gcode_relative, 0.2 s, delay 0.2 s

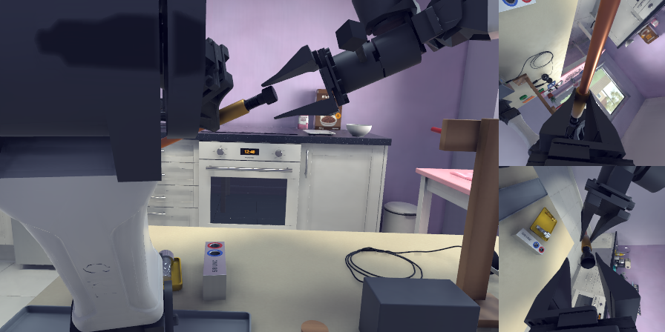R 290 164 293, 23 88 -42, 15 39 91, 46. L 320 258 258, 64 -65 -41, 65 17 75, 21. Camera -198 197 288, 98 0 -19, 1 -100 3

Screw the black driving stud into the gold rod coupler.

T1 G91 G1 X4.5 Y-2.4 Z1.9 A-7.8 B-21.6 C11.6 S46.0
T2 G91 G1 X0.0 Y0.0 Z0.0 A0.0 B0.0 C0.0 S11.3
